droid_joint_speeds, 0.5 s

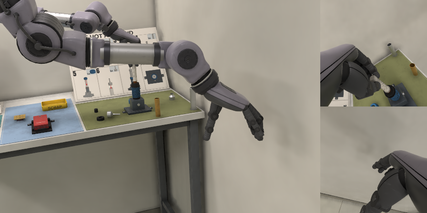R joints 21 -12 61 -16 -46 8, 601 -163 114, 0 0 -100, 100 0 0, 96, tips 15 -12 123, 26 105 124, 5 106 125, -16 106 122, -40 102 103. L joints -29 37 115 9 -46 41, 366 426 185, 7 -4 -100, -97 -25 -6, 5, tips 14 -36 123, 21 -57 125, 5 -56 125, -12 -43 56, -28 -40 51. Torso joints 654. Base. Camera 412 -1050 477, 3 95 -30, 100 -5 -7

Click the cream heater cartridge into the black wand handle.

[0.00, 0.00, 0.01, 0.00, 0.00, 0.00, 0.00, 0.000, 0.000, 0.000, 0.000, 0.000, 0.000, 0.000, 0.000, 0.000, 0.000, 0.000, 0.000, 0.000, 0.000, 0.000, -0.01, -0.04, -0.05, -0.01, 0.05, -0.03, 1.00, 0.000, 0.000, 0.000, -0.002, 0.003, 0.000, 0.000, 0.002, 0.000, 0.000, 0.000, 0.000, 0.000, 0.000, 0.000, -0.001, 0.000, 0.000, 0.000]
